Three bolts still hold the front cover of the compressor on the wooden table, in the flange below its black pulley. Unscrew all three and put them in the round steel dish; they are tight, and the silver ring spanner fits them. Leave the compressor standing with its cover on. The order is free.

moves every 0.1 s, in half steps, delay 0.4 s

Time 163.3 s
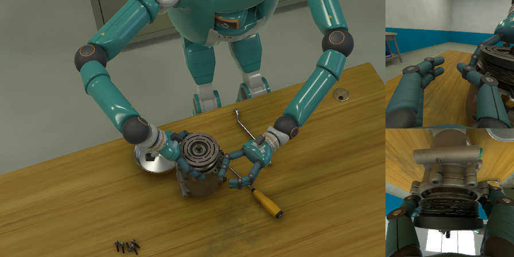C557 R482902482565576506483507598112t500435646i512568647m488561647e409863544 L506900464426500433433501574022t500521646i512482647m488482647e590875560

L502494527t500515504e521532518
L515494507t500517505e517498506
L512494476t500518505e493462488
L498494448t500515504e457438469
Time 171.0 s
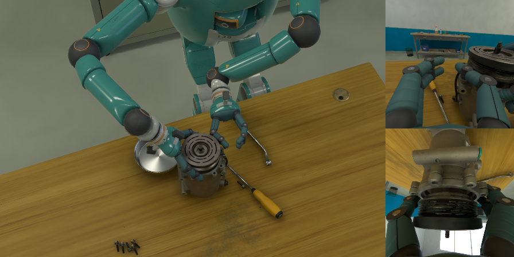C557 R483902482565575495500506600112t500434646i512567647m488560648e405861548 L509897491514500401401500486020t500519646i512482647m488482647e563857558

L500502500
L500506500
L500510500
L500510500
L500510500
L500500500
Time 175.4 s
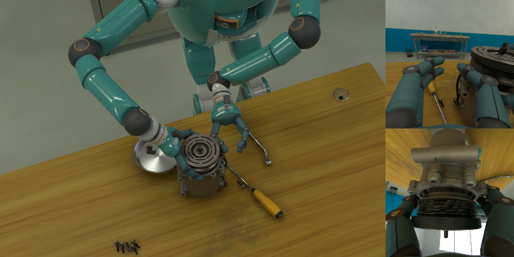C557 R483902482565575495500507600112t500433645i512565647m488558648e405861548 L510898488514499401401500486023t500522646i512482647m488482647e564859558

L469502526t500507502
L477488519t500508502
L493474505t500510503
Rt500530502 L523478470t500510503
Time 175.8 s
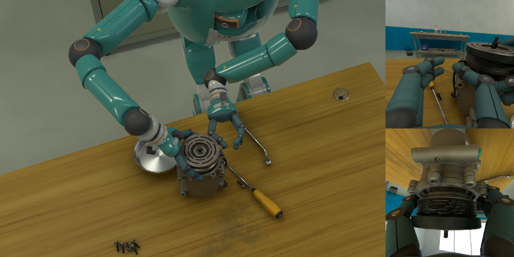C557 R482902482565575495500507600112t500433645i512565647m488558648e405862548 L506901493514500401401499486014t500513644i512482647m488482647e561860558

L551490441t500508502
L543508454t500500499
L512522487t500497500
L491520510t500496500
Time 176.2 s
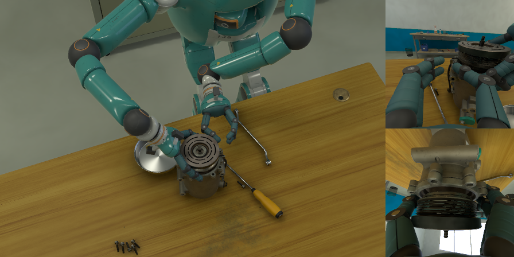C557 R482902482566575495500507600112t500433646i512565647m488558648e405861548 L503898496514500401401501486017t500516644i512482647m488482647e558859558

Rt500529502m500477501 L484520519t500497500
L474520529
L466518534t500502500
L463510533t500505501
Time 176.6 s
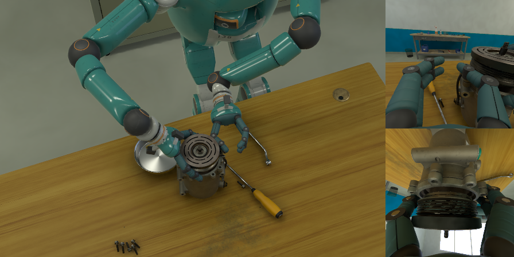C557 R482902482565575495500507600112t500433645i512566647m488559648e405861548 L510898488514499401401500486022t500521646i512482647m488482647e564859558

Rt500530502 L468504529t500507501
L477490519t500508502
L486474509t500509502
L493478505t500510503
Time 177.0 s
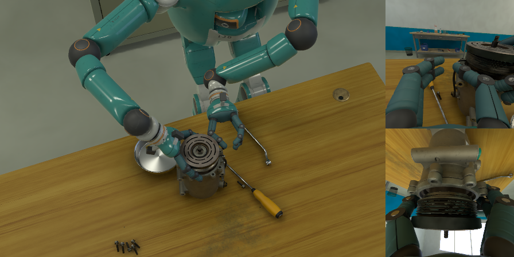C557 R482902482565576495500506600112t500433645i512566647m488558648e405862548 L506900493514500401401499486015t500513644i512482647m488482647e561861558

Lt500509502
Lt500501500
Lt500497500
hold
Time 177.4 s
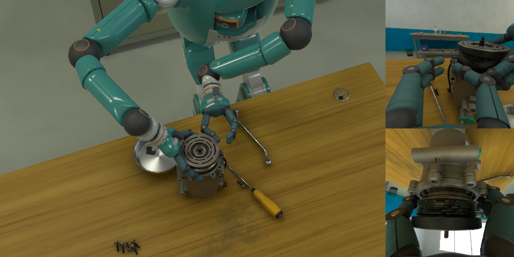C557 R482902482565576495500506600113t500433645i512566647m488559648e405862548 L502898497514500401401501486017t500516644i512482647m488482647e558860558

Lt500497500
L514498480500502500500
L540496442500504500500
L548502435
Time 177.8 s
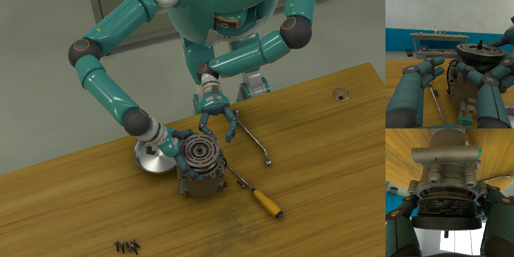C557 R482902482565575495500506600113t500433645i512566647m488559648e405861548 L502897497514500401401501486023t500522646i512482647m488482647e558859558

L526518467
L500522500500502500500
L488520515
Rt500530503i500488502m500478501 L479520525t500500499
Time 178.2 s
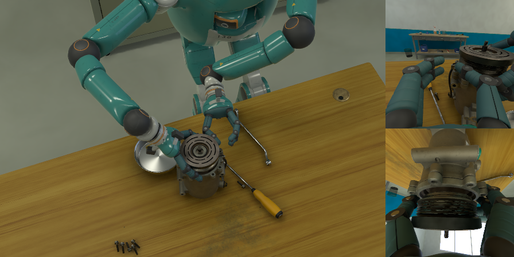C557 R482902482565575495500506600113t500433645i512566647m488559648e405861548 L506897491513499401401501487021t500519646i512482647m488482647e561858558

L470520535
Rt500532502 L465520539
L467522538t500503500
L476514532t500504501
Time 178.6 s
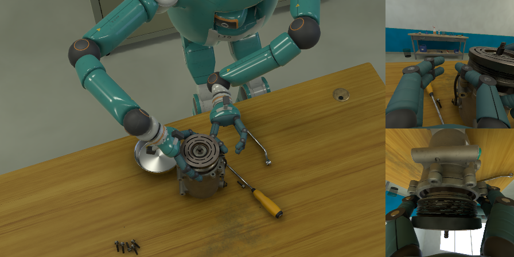C557 R482902482565576495500506600113t500433645i512566647m488559648e405861548 L508898487512499401401499488020t500518646i512482647m488482647e564859558

Rt500531503 L482500521t500505501
L508490488
L540490453t500504501
L550500445
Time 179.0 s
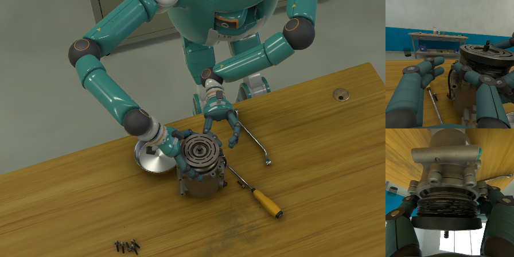C557 R482902482565576495500507600112t500433645i512566647m488559648e405862548 L503898493513499401401498487018t500516645i512482647m488482647e559860558

L527518471t500499500
L500522500t500498500
L490520514
L481520522t500498500
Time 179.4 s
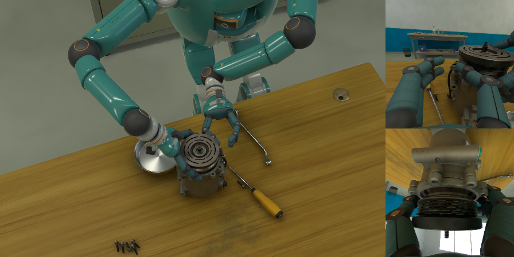C557 R482902482566575495500507600112t500433645i512566647m488559648e405862548 L506897490512500401401500488022t500521645i512482647m488482647e562858558

L471520532t500499500
L466520540
L467522542t500502500
L472514534
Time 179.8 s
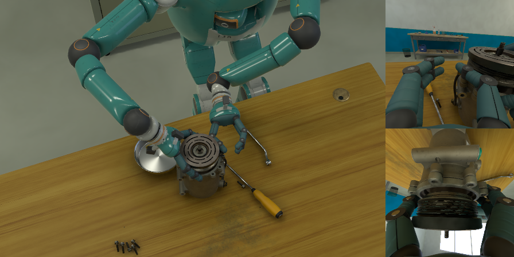C557 R482902482565575495500507600112t500434646i512566647m488559648e405861548 L508898487512499401401499488021t500519646i512482647m488482647e564859558

L482500521t500503500
L509490490t500504501
L543486450
L550498445t500502500
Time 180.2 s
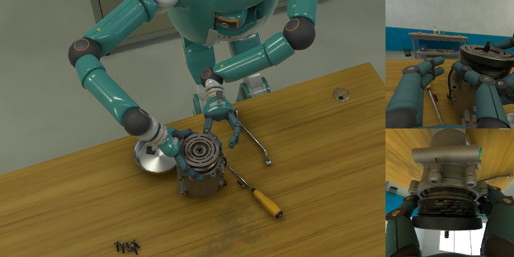C557 R482902482565576495500507600112t500434646i512566647m488560648e405862548 L503898493513499401401498487018t500517645i512482647m488482647e560860558

L526516471t500500499
L500522500t500499500
L490520514
L481520522
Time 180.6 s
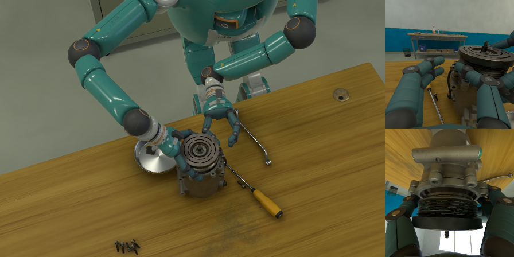C557 R482902482565575495500507600112t500434646i512567647m488560648e405862548 L506897490512500401401501488021t500520646i512482647m488482647e562858558

L471520532
L466520540
L466522540
L472514534t500503500
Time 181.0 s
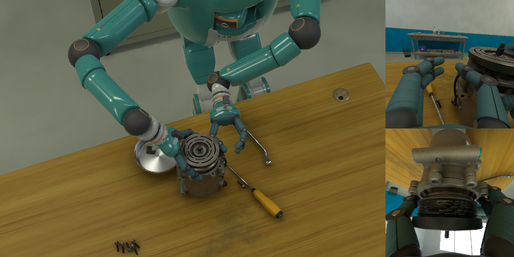C557 R482902482565576495500507600113t500434646i512567646m488560648e405861548 L508898488512499401401499488020t500519645i512482647m488482647e564859558

L482500521
L508492493t500503500
L540490453
L550500445
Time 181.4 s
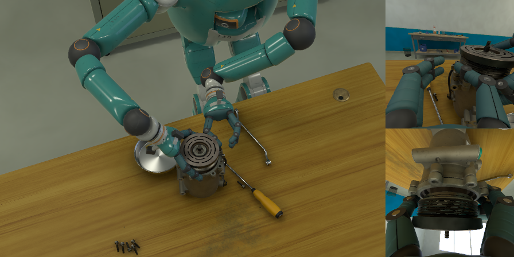C557 R482902482565576495500507600112t500434646i512567646m488560648e405862548 L504898493513499401401498487018t500517645i512482647m488482647e560860558

L527516471t500499500
L500522500
L488520513
L481520522t500499500
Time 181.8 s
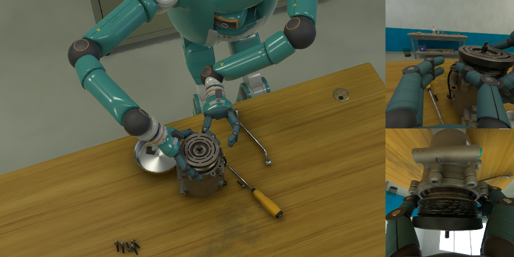C557 R482902482565575495500507600112t500434646i512567646m488560648e405862548 L505897490512500401401500488021t500520645i512482647m488482647e562859558

L471520532
L466520540
L466522540
L482520537t500503501
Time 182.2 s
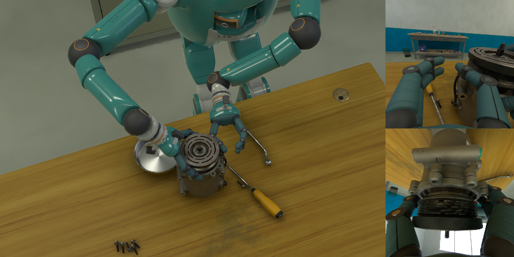C557 R482902482565576495500507600112t500434646i512567646m488560648e405861548 L508898487512499401401499488020t500519645i512482647m488482647e564860558

L506514532
L517510523
L512496508t500503501
Ri500485503m500476502 Lt500501500
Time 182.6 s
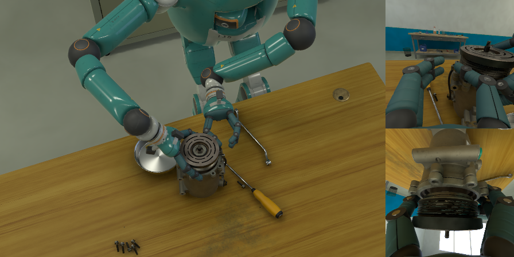C557 R482902482565576495500507600112t500434646i512567646m488560648e405862548 L504898493513499401401498487018t500517645i512482647m488482647e560861558

Lt500500499
hold
L516502486500498500500
L542506457
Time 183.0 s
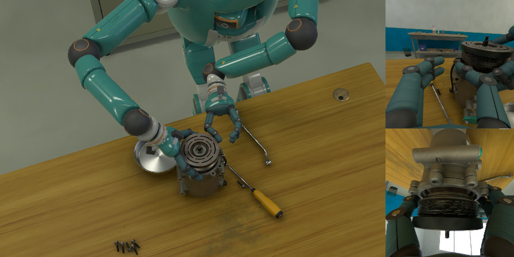C557 R482902482565575495500507600112t500434646i512567646m488560648e405861548 L505899498511500401401500489021t500520646i512482647m488482647e562860558

L541508449500498500500
L508506465
L480502486
L474500503
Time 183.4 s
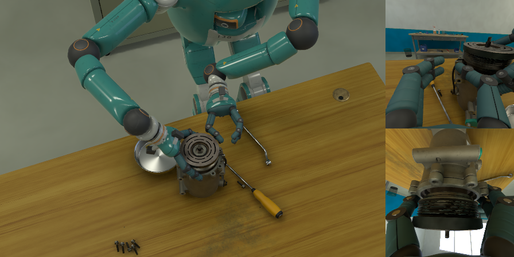C557 R482902482565575495500507600112t500434646i512567646m488560648e405861548 L507899495512500401401501488021t500520645i512482647m488482647e563860558

L469500514
L463502520t500506502
L462504525t500508503
L464504524t500510503
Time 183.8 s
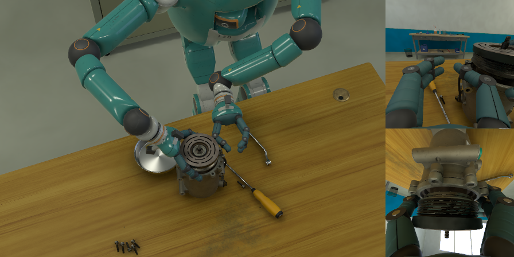C557 R482902482565576495500507600112t500434646i512566646m488560648e405861548 L510900489513499401401501487016t500515644i512482647m488482647e565860557

L477504525t500512504
L500504530t500513504
L528502507t500513503
L552500462t500507501
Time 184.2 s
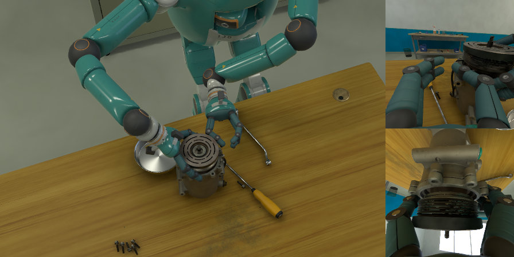C557 R482902482565576495500507600112t500434646i512566646m488560648e405861548 L505900494512499401401500488014t500512644i512482647m488482647e561861558

L545500443t500498499
L511500460t500494499
L482500487t500494499
L474500505t500497499
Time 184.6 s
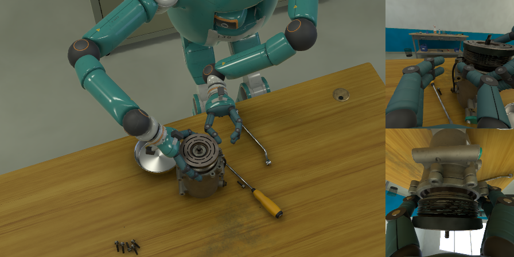C557 R482902482565575495500507600112t500434646i512566646m488560648e405861548 L507900496513500401401501487026t500525647i512482647m488482647e562861558

L469500514
L463500522t500505500
L460500525t500508501
L463502527t500510502
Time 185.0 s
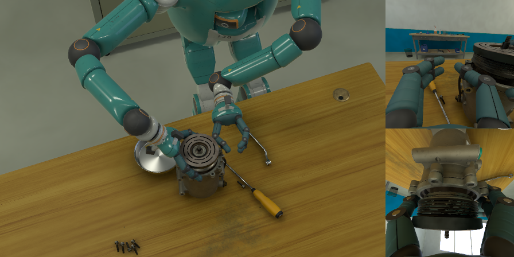C557 R482902482565576495500507600112t500434646i512566646m488560648e405861548 L510900489513499401401501487017t500516645i512482647m488482647e565860557

L480502527t500512503
L502502529t500513504
L529500504t500513504
L554498461t500506502
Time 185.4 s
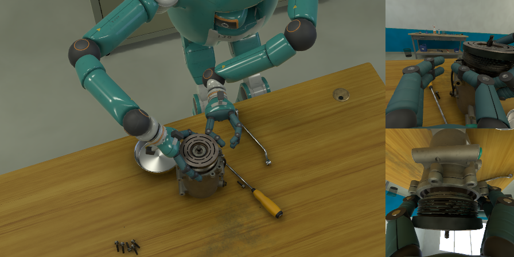C557 R482902482565576495500507600112t500434646i512566646m488560648e405861548 L504900494512499401401501488012t500511643i512482647m488482647e561861558

L546500445t500497500
L511500460t500494499
L482500485
L475500507t500498499
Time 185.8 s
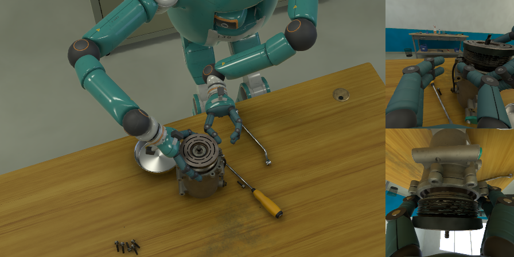C557 R482902482565575495500507600112t500434646i512566646m488560648e405861548 L507900496513499401401501487026t500525647i512482647m488482647e562861558

L470500516
L465500521
L462498525t500507501
L464498524t500509502
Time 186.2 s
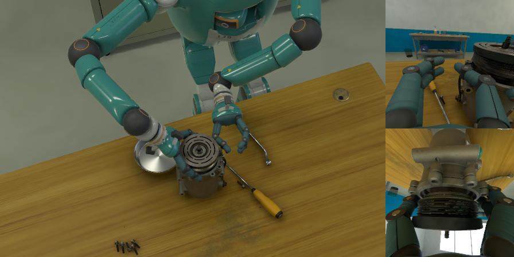C557 R482902482565576495500507600112t500434646i512566646m488560648e405861548 L510900489513499401401501487017t500516645i512482647m488482647e565860557

L479498525t500511503
L502500529t500513503
L530500506t500513503
L554498463t500506501
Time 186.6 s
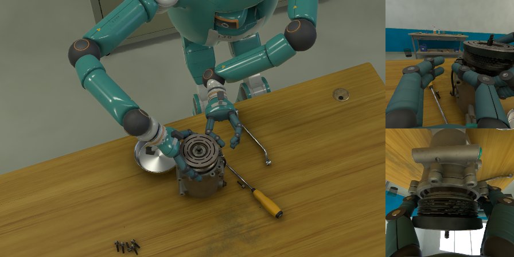C557 R482902482565576495500507600112t500434646i512566646m488560648e405861548 L505900494512500401401501488013t500512643i512482647m488482647e561861558

L544498445t500498500
L509500460t500495500
L482500485t500495499
L474500505
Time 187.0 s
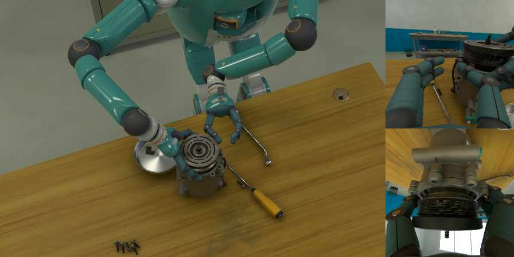C557 R482902482565575495500507600112t500434646i512566646m488560648e405861548 L507900496513499401401501487026t500524646i512482647m488482647e562861558

L471500513t500501500
L465500521t500504501
L462500525t500507502e463500505
L465500526t500509502
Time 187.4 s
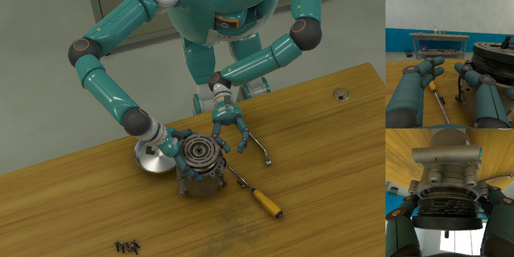C557 R482902482565576495500507600112t500434646i512566646m488560648e405861548 L510900489513499401401501487017t500516645i512482647m488482647e565860557

L478500527t500512503
L502500529t500513503
L515500522t500512503
L512498510t500506501
